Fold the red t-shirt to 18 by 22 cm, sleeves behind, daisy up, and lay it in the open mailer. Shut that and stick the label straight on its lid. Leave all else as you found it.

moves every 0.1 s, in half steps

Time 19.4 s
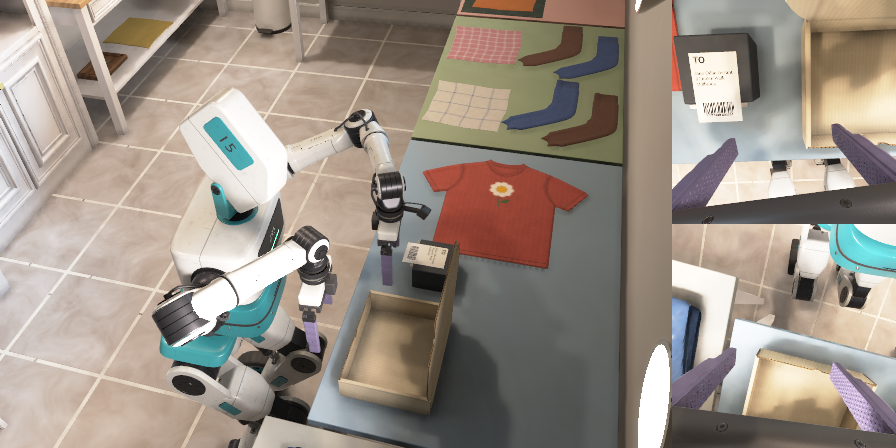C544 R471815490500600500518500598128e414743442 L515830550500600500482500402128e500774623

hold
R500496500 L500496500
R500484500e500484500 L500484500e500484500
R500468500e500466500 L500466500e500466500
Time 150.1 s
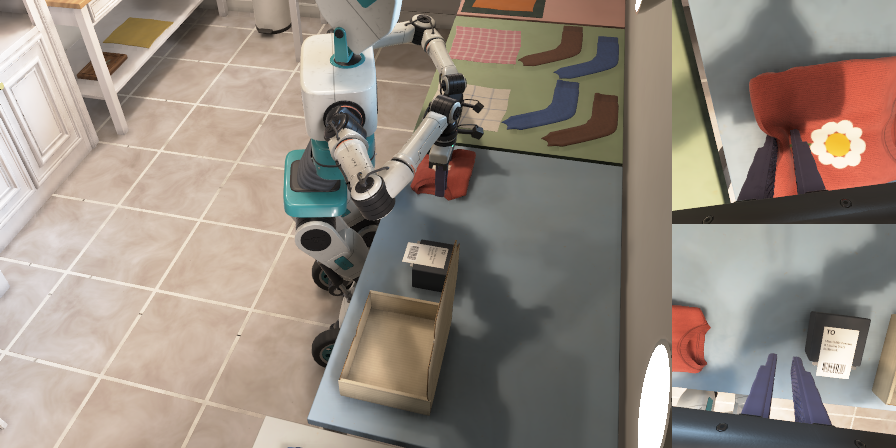C544 R551813599500600500469500405020e504766544 L570862696497599490472489405019e552787775

L500500496498500502500
L498500496496500502500
L498500496496500500494
L500500496496500500500
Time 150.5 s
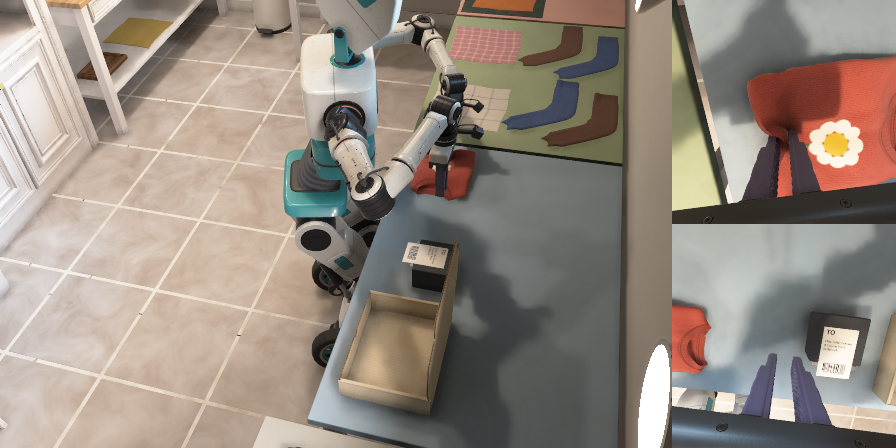C544 R551813599500600500469500405020e504766544 L569862696496599487472487405013e552787776

L500500496
L500500498498500502500
L498500496498500500493
L500500496498500500493
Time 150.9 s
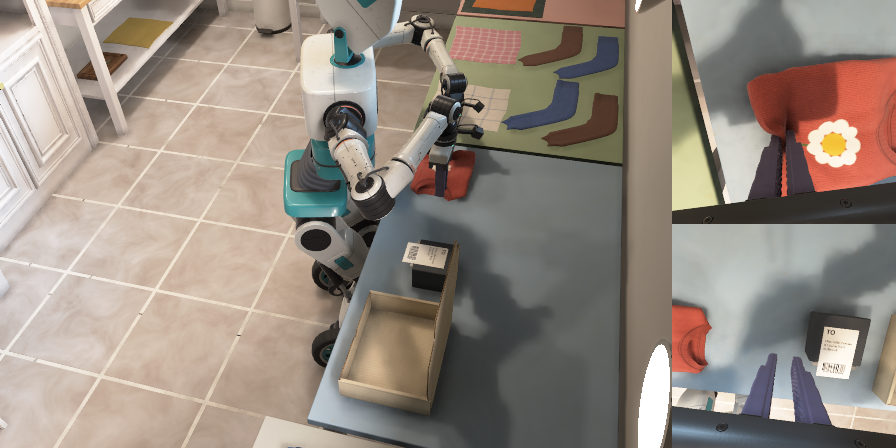C544 R551813599500600500469500405020e504766544 L569862695496599485472485405006e552787776

hold
L498500496
hold
hold
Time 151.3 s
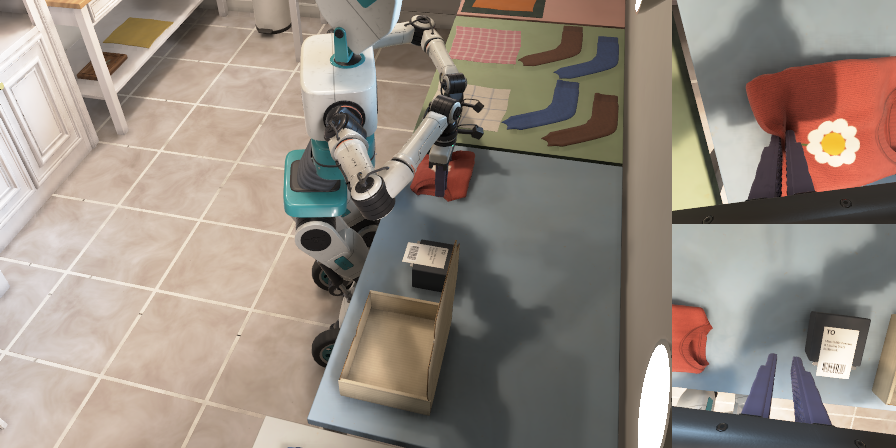C544 R551813599500600500469500405020e504766544 L569862694495599485472484405006e552788776

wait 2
L500498498
L500494496
L500490496498500500500
L500490496
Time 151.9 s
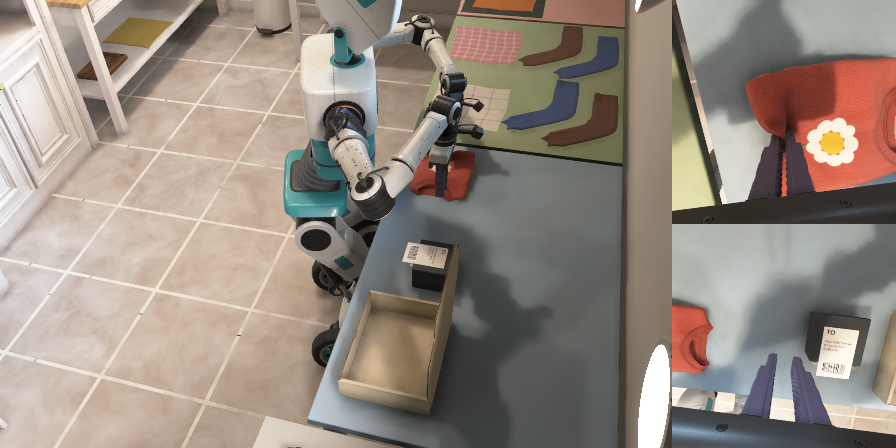C544 R551813599500600500469500405020e504766544 L569861694495599485472484405006e552787776

L500490498
L498488496
L498484496498500500500
L498484494
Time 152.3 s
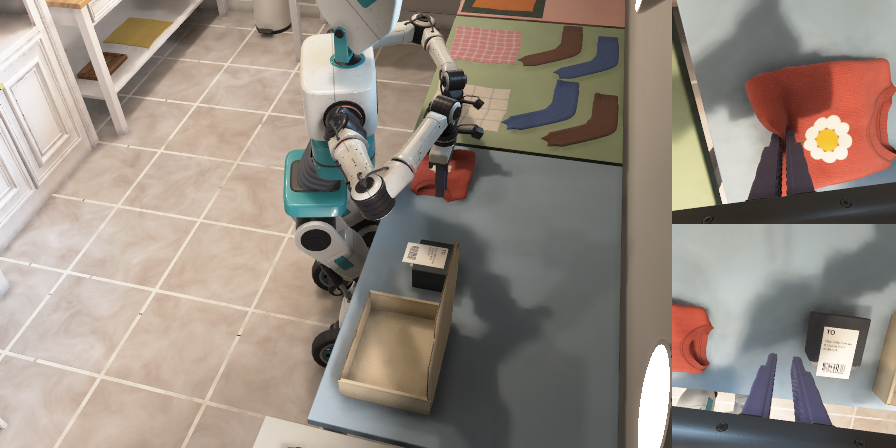C544 R551813599500600500469500405020e504766544 L569858693495599484472483405006e552786776

L498482494
L498480494498500502500
L498476494
L498474492498500500500
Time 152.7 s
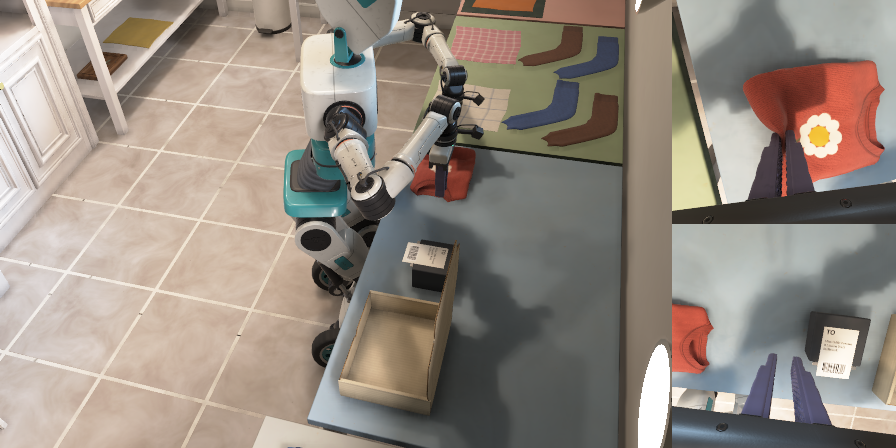C544 R551813599500600500469500405020e504766544 L568854692495598483472482406006e552784776

L497470490498500500500
L497468490498500502500
L497464490496500502500
L497462488
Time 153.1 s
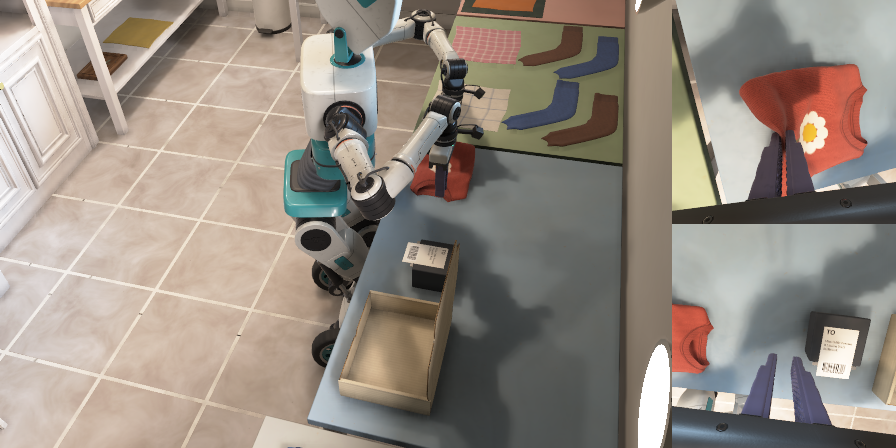C544 R551813599500600500469500405020e504766544 L568847690494598481472480406006e553781775

L497458488500498500500
L497452484504494500500
Re500500500 L497446484506492500500e512460475
L497442482506492500500
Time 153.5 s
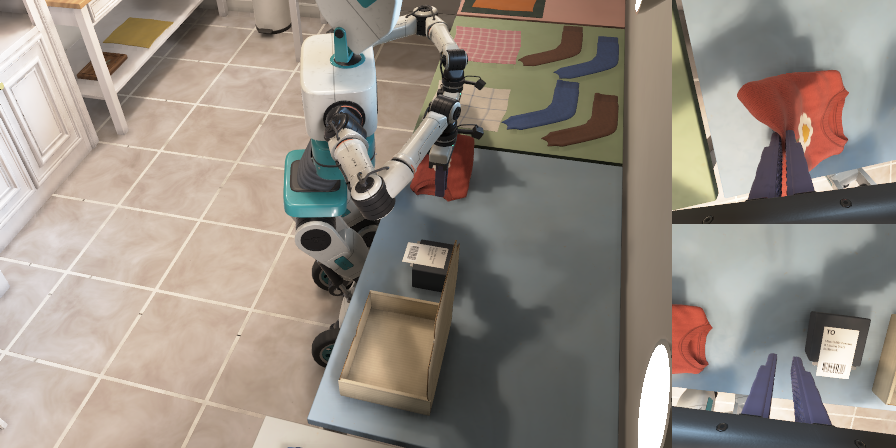C544 R551813599500600500469500405020e504766544 L567836686495598482476482405006e555775771

L497438480506492500500
L497436478504490502500
L497436480504490502500
L497436484506490500500
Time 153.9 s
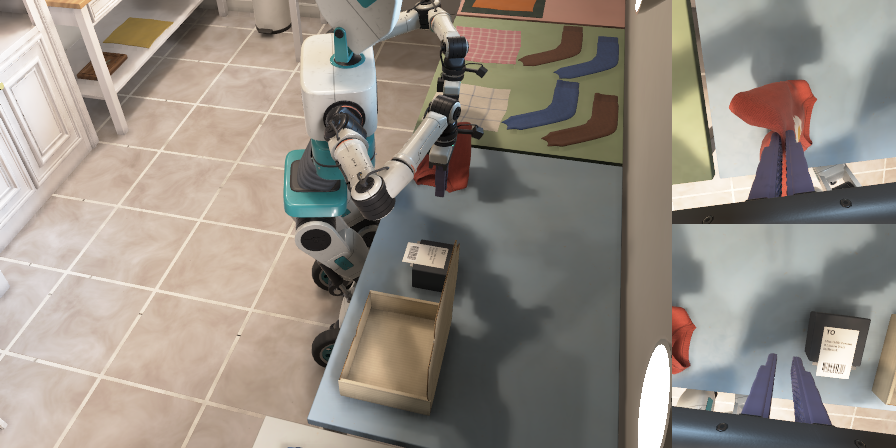C544 R551813599500600500469500405020e504766544 L566822682496599486483485403006e557767765

L497438488506492500490
L498442494506492500500
L500446500506488500500
L500450506506486500500
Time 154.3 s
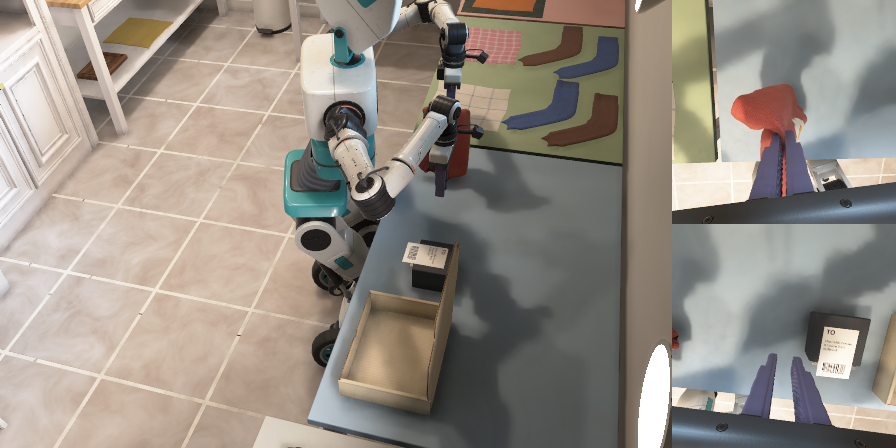C544 R551813599500600500469500405020e504766544 L566809680497599490490490401005e557758759

L503454516504486500500
L503456522504486500500
L504460528504486500500
L504462530506488500500e485468515
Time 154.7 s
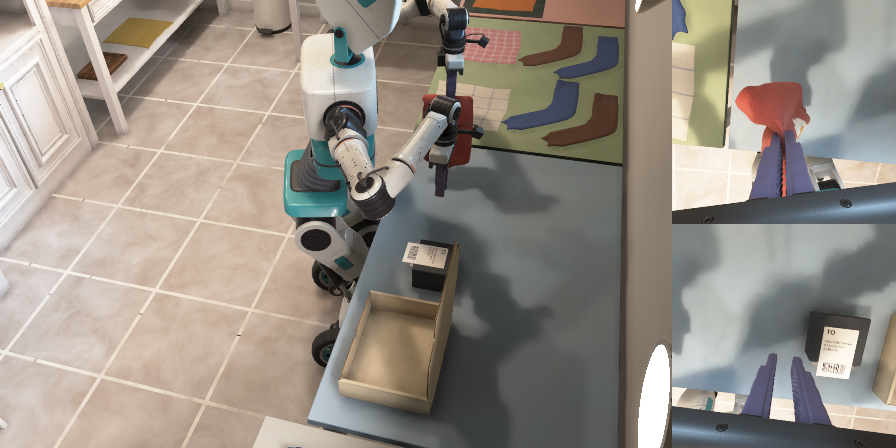C544 R551813599500600500469500405020e504766544 L566800684498600493499493400005e555753761

L506466532506488500500e481462517
L506468532504490500500e477460519
L504472532504490500500e479470521
L504474532504490500500e479472519
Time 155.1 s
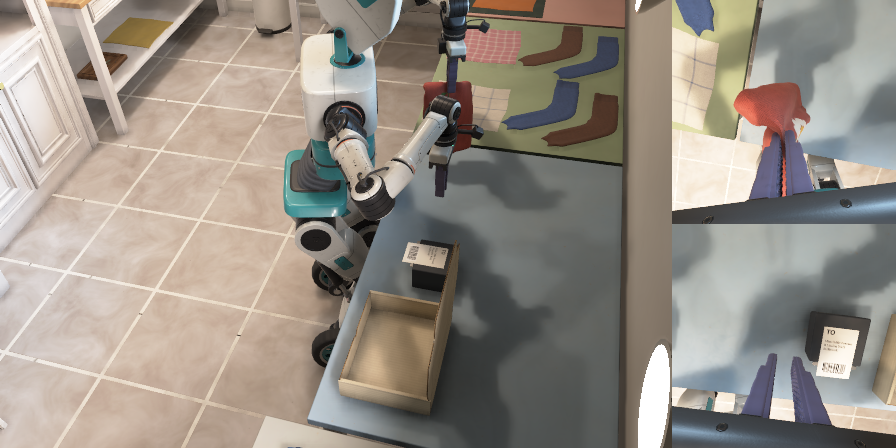C544 R551813599500600500469500405020e504766544 L567792692499600496508496400005e551745765

L504478530504492500500e477470519
L504480528504492500500e481476517
L504482526504492500500
L504484526502494500500
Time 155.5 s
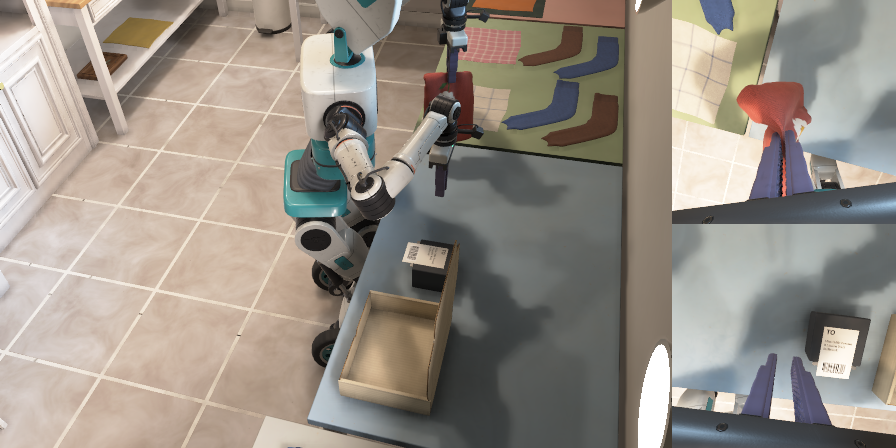C544 R551813599500600500469500405020e504766544 L568788698499600499514499401005e547740768

L503484524502494500500
L503486522502494500500e485484513
L503488520502496500500e483480511
L503488518502496500500e485484511
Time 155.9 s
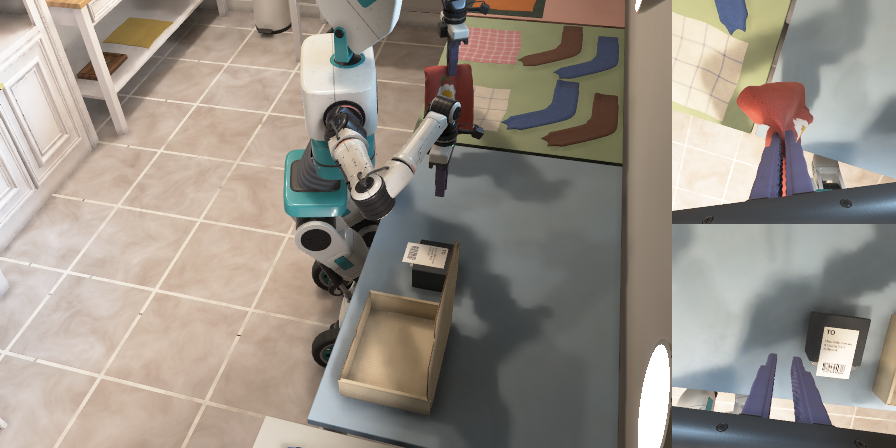C544 R551813599500600500469500405020e504766544 L569785703499600500518500402005e544738771

Le490490507
hold
L500500500
hold
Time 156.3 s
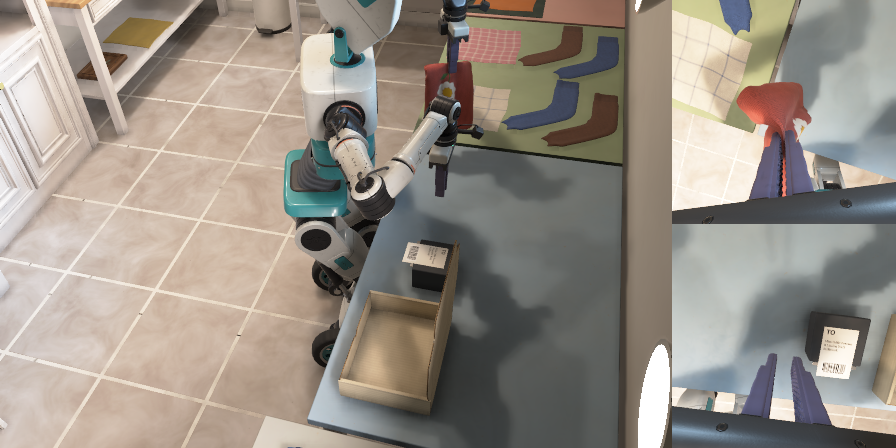C544 R551813599500600500469500405020e504766544 L569784704499600500519500402005e543736772

hold
hold
hold
hold
